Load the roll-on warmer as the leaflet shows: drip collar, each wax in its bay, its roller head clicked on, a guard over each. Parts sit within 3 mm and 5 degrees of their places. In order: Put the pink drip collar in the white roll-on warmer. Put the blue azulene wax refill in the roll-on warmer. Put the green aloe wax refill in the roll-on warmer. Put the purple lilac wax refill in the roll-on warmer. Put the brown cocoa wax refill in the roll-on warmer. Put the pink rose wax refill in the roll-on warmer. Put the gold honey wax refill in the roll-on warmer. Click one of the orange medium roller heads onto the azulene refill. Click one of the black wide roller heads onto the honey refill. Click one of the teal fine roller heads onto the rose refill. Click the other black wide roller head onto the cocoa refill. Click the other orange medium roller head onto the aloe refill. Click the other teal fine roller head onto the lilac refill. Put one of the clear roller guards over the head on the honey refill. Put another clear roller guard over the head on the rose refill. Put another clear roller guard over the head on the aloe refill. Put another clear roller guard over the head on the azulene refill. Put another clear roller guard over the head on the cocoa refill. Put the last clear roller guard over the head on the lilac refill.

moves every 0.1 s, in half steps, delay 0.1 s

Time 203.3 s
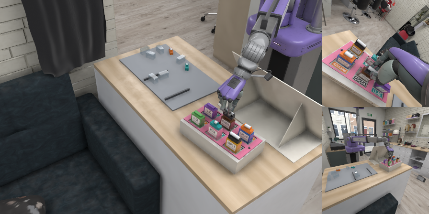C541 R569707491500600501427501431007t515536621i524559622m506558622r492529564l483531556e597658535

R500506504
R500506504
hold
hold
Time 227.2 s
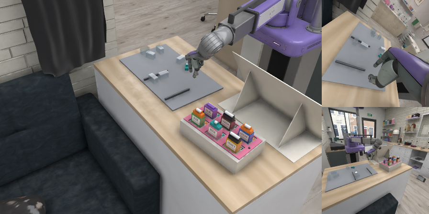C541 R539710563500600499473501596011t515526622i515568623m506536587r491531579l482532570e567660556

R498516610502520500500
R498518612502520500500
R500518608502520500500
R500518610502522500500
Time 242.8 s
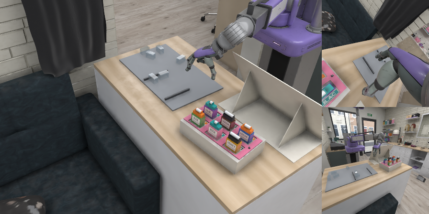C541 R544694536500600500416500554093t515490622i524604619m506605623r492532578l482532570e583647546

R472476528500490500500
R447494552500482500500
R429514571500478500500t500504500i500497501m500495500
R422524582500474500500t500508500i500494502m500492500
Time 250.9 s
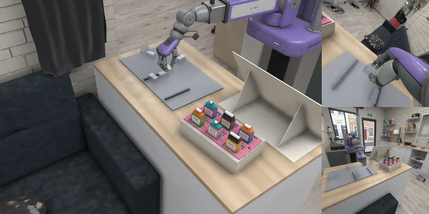C541 R514711564504600496420501440020t515529622i524565623m506565623r492529566l483531559e554661596

R527478392498496498500
R531478394496496498500
R533478393496496498500
R537476395496496498500t502508497r500501498
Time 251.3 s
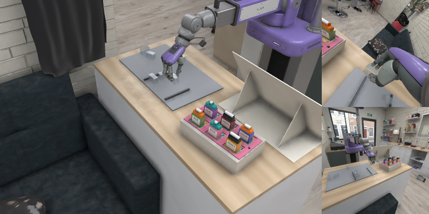C541 R520707542505600495422501438020t515529622i524565623m506565623r492529566l483531559e557657578

R539476397496496498500
R543476399496496498500
R547476400498496498500
R551476402498496498500
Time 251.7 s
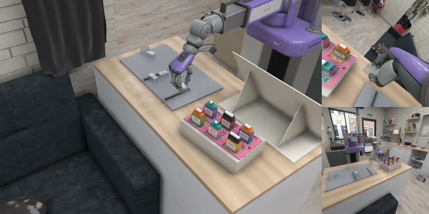C541 R528702520506600494424501436020t516530621i524565623m506565623r492529566l483531559e562653560

R555476404496496498500
R562474405496496498500t500507498i499496499
R564476411496496498500
R568476413496496498500
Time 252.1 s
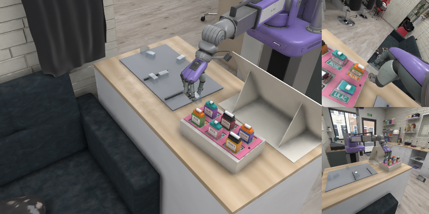C541 R538698502507599493425501434020t516530621i524565623m506565623r492529566l483531559e568650547

R568476415498496498500
R568474415498496498500
R568474415496496498500
R568476413496496498500
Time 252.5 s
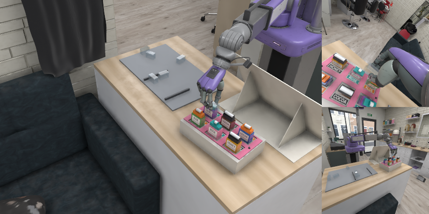C541 R552693484509599492427501432020t516530621i524565623m506565623r492529566l483531559e579647531

R566492417498496498500
R557520428498496498500
R541540451
R520544477498498498500
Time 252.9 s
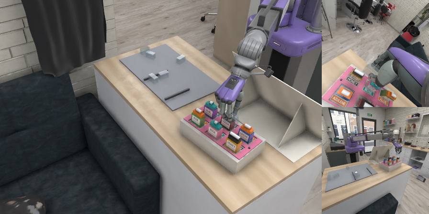C541 R567694465510599491429501430020t516530621i524565623m506565623r492529566l483531559e590648514

R506532496
R500514504
R500502504
hold
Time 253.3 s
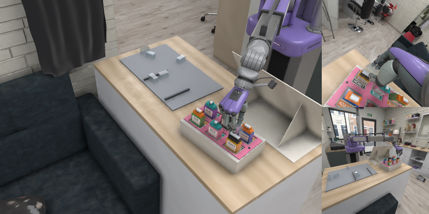C541 R568700463511599490429501429020t516530621i524565623m506565623r492529566l483531559e590652513

hold
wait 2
R498496504t499507499m500495498
R498494506
hold
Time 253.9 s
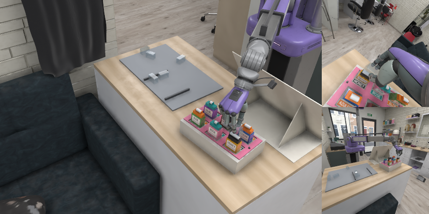C541 R568700463511599490429501429020t515529622i524565623m506564623r492529566l483531559e590652514

hold
hold
R502502502500500502500
R502504502
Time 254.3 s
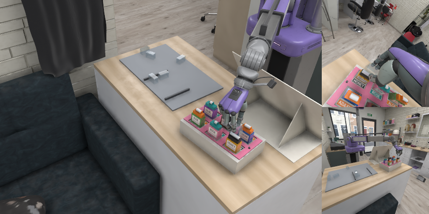C541 R568700463511599490429501429020t515529622i524565623m506564623r492529566l483531559e590652514

R502508504498500502500
R500510504
hold
R502502500
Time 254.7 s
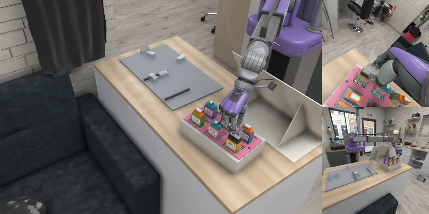C541 R569702463509599490429499429020t515529622i524565623m506564623r492529566l483531559e591654514

R506498500498500502500t501508497i500498499
R510498499494500506500
R510500501493502509500
R508502503491502513500
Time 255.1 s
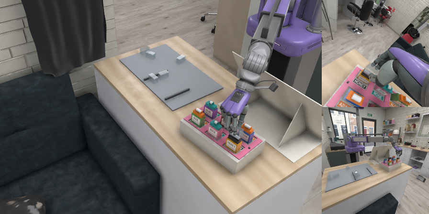C541 R570702463507599488429496429020t515529622i524565622m506564623r492529566l483531559e592655514

R509506507493502517500
R509508511493500519500
R507508510
R502506506498500504500
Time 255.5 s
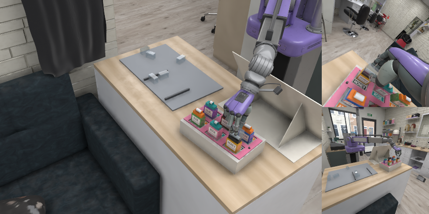C541 R571704464496598483430485430020t516529622i524565622m506564623r492529566l483531559e598659517

R498502502
R498498500
R496498498
R494498496
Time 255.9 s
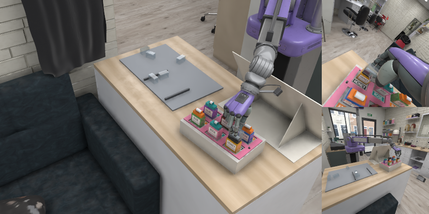C541 R571705463495598483430484431020t516529622i524565622m506564623r492529566l483531559e599661518

R494498496502500498500
R496496498506500494500
R494498498511500487500
R494500496515498485500
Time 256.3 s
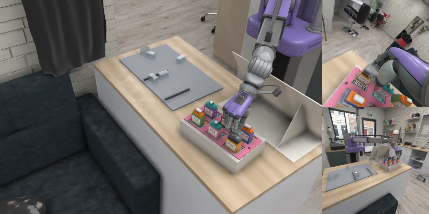C541 R570705462498599485429488430020t516529622i524565622m506564623r492529566l483531559e597660516

R496502498513498489500
R500504502510500495500
R504508502512500503500
R506510500513500509500
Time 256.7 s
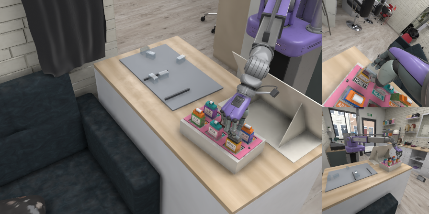C541 R569706462504600494429499429020t516529622i524565622m506564623r492529566l483531559e593657511

R504508500509500509500
R502506502
hold
R500498502500500500500
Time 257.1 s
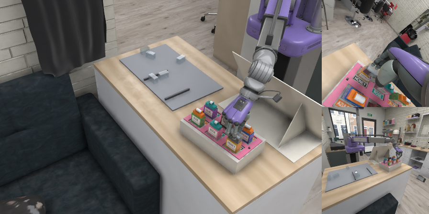C541 R570708462500600500429500429020t516529622i524565622m506564623r492529566l483531559e596659508

hold
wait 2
R500500502500502500500
R500502502500504500500t499506499i500498500m500496499
Rt500502500i500499500m500499500r500500499l501500500
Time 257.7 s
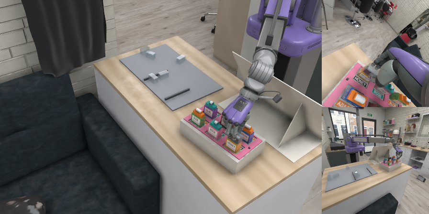C541 R570709462500600500429500430020t516529622i524565622m506564623r492529566l483531559e596659508

Rt500499500i500501500m500501500r500500499l500500499
Rr499500500l500500501
Ri500501500m500501500r499500500l500500501
Rt500499500i500501500m500501500r500500501
Rt500497500i500503500m500503500r501500500
Rt500495500i500504500m500504500
Rm500505500r500500502l500500502
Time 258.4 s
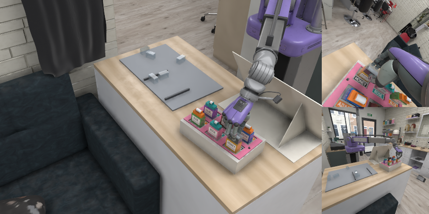C541 R570709462500600500428500431027t516526622i524568622m507568623r493529567l483531559e596659508

Ri500502500m500504500r499500505l500500506
Rr499500506l500501505
Rt499499500i500501501r499500505l500501507
R500494504i500501501r499501503l500501506
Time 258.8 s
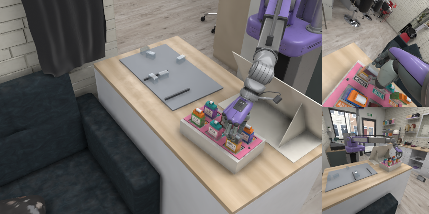C541 R570709462500600500428500431033t516523622i524571622m507572623r492529571l482531563e596659508

R500480506r500501503
R497462510r500501502l500501504
R486448531r500501502l500500502
R476444558500498500500l500500502
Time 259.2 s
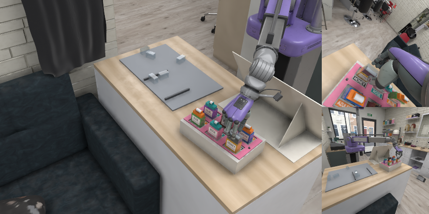C541 R570705462500600500428500431035t515522622i524572623m507572623r492530577l482532569e596656508

R466464583i500501500
R459492597500496500500
R453508606500496500500
R453512606500496500500
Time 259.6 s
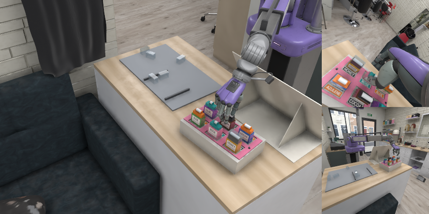C541 R562699480500600500430500429035t515522622i524573623m507572623r491531578l482532570e589651528

R455512605
R455512605500496500500
R453512606
R453512604502496500500
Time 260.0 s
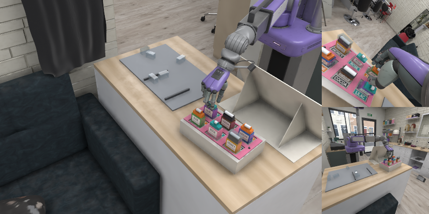C541 R554702498500600499431499428035t515522622i524573623m507572623r491531578l482532570e583653543

R455512605
R455512605500496500500
R455512603500496500500
R453512606
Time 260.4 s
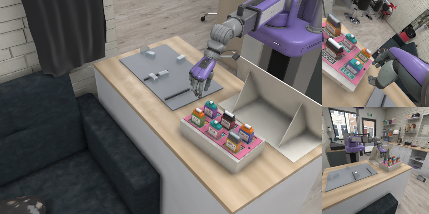C541 R544705519500600500433500426035t515522622i524573623m507572623r491531578l482532570e576656562

R455512605502498500500
R455512605500496500500
R453512606500496500500
R453512604
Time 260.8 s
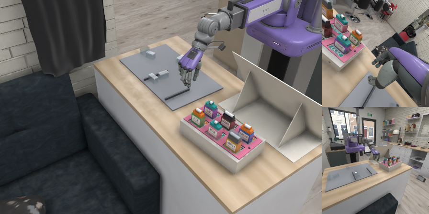C541 R535707541500600499435500424035t515522622i524573623m507572623r491531578l482532570e569658581

R455512603502496500500
R455512605
R455512603500496500500
R455512603
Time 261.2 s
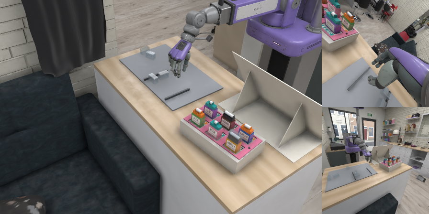C541 R524711564500600499437500422035t515522622i524573623m507572623r491531578l482532570e559661603

R455512603502498500500
R455514603502496502500
R455514603
R455514605500496500500
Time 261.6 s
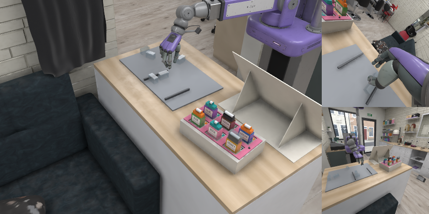C541 R516713583500600499439499421035t515522622i524573623m507572623r491531578l482532570e553663616

R453512606
R453512606502496500500
R455512601
R455514603502496500500
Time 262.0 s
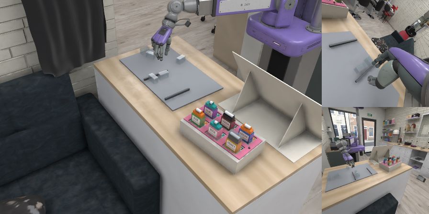C541 R505716607500600499441499419035t515522622i524573623m507572623r491531578l482532570e542666638

R455514603
R457514601500498500500
R459516597502496500500
R464520585
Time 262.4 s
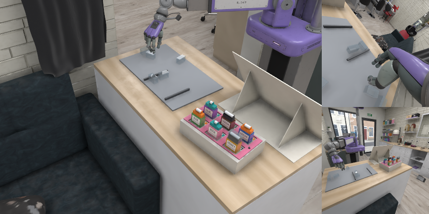C541 R497719625500600499443499418035t515522622i524573623m507572623r491531578l482532570e535668651

R474528558
R488532527
R499522508
hold
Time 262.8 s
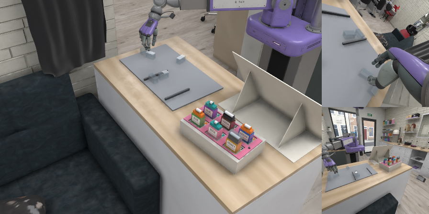C541 R491725638500600500444500417035t515522622i524573623m507572623r491531578l482532570e528673661

R502500500
hold
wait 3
R502498496
hold
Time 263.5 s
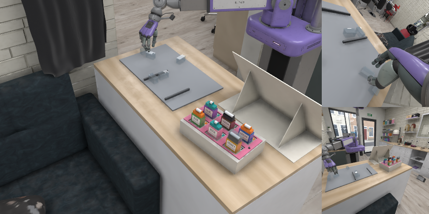C541 R491726638500600500444500417035t515522622i524573623m507572623r491531578l482532570e528674661

R502500498
hold
hold
hold
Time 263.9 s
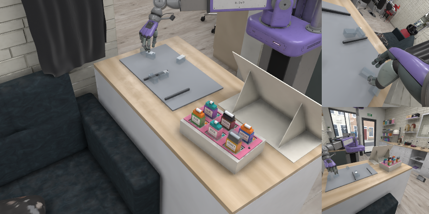C541 R491726637500600500444500417035t515522622i524573623m507572623r491531578l482532570e529674661

R502516502498498500500
R502532504
R502542504
R500538500
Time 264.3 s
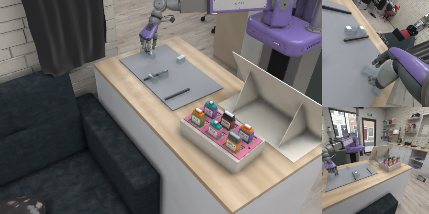C541 R491731638500600499445500417035t515522622i524573623m507572623r491531578l482532570e528677662

R500524500
hold
hold
R502498500t500502500i499494500m500498500
Rt500505500i499491500m500495500
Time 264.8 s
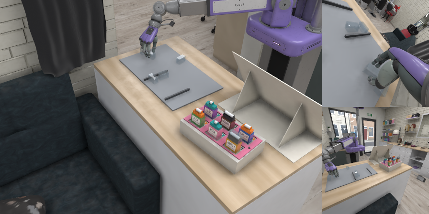C541 R491735638500600499445500417035t515522622i524573623m507572623r491531578l482532570e528681662

Ri500491499m500495500
Rt500504500i500492499m500494500
Rt500504500i500494499m500494500
Rt500499500i500501500m500494500
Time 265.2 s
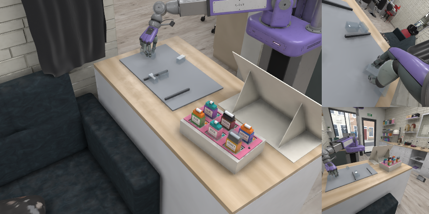C541 R491735638500600499445500417023t515526622i524563623m507565623r491531578l482532570e528681662

Rm500497500
Rt501506499i499497500m500498499r500500499
Rt501511497i499495499m499498498r500499496l501499497
Rm499497498l502499496
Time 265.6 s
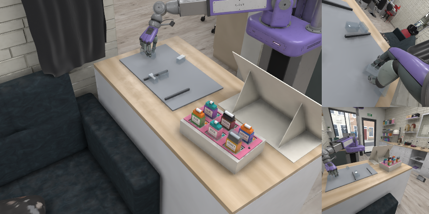C541 R491735638500600499445500417021t515526622i524563623m507563623r492531578l482532570e528681662

Rm500496498r500499496
Rt500508498i500495499r500499496l502499496
Rr500499496l501499496
Rr500499496
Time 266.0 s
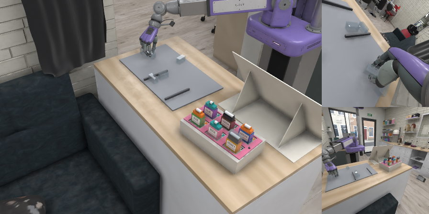C541 R491735638500600499445500417020t515528622i524563623m507564623r492530573l483530564e528681662

R502490498r500499496l501500498
R504474494r500499496l501501498
R512464473500502500500
R524462444498504500500t501508498r500500496l500501499
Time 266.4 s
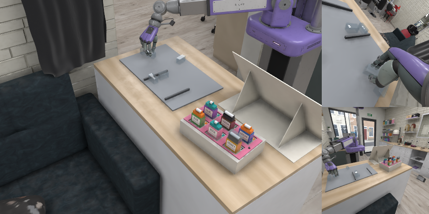C541 R492733637500600499445500417020t515528622i524562623m507564623r492529570l484530561e529679661

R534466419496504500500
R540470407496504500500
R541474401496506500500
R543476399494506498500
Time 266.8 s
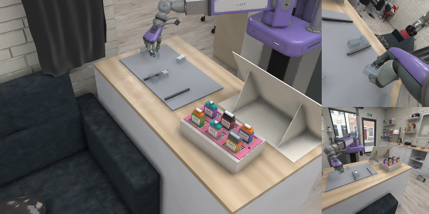C541 R499725620500600498442498419020t515528622i524562623m507564623r492529567l483531559e538673645

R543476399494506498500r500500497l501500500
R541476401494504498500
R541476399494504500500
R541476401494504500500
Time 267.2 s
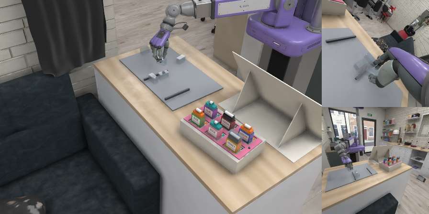C541 R507721599501600494439496421019t515528622i524562623m507562622r492529566l483531559e546670629

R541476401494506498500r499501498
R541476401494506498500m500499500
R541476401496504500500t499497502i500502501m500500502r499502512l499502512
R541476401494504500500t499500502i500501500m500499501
